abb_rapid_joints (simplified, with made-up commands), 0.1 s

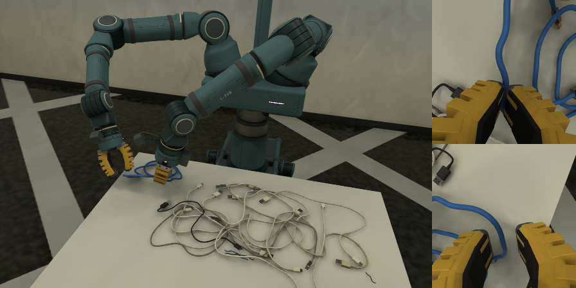R joints 67 71 61 94 -69 38 -13, 596 -313 58, 36 44 -82, 47 -85 -25, 25. L joints -11 80 27 68 -49 42 -31, 599 -185 62, 5 -29 -96, -100 -9 -2, 0. Torso joints 110. Camera 1243 102 611, -83 -18 -53, -23 97 3
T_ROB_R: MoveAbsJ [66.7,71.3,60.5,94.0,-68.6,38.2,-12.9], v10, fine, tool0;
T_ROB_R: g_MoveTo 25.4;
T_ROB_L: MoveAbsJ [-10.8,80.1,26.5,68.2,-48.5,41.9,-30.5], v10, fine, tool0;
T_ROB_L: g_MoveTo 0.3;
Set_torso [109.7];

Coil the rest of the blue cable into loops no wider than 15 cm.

T_ROB_R: MoveAbsJ [66.4,71.5,60.2,93.8,-68.8,37.9,-12.8], v20, fine, tool0;
T_ROB_R: g_MoveTo 21.5;
T_ROB_L: g_MoveTo 0.1;
